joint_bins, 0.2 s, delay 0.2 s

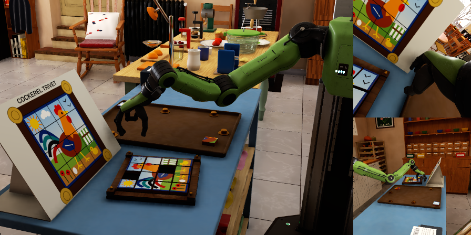R joints 45 37 69 -94 47, 584 -544 70, -1 2 -100, 36 -93 -2, 55, tips 15 12 124, 23 82 126, 6 82 125, -10 40 66. Torso joints 587. Base. Camera 1528 234 605, -78 -50 -37, -54 84 1

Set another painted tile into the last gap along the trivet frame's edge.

127 142 115 120 159 147 128 128 128 128 128 128 128 128 128 128 128 128 128 128 128 128
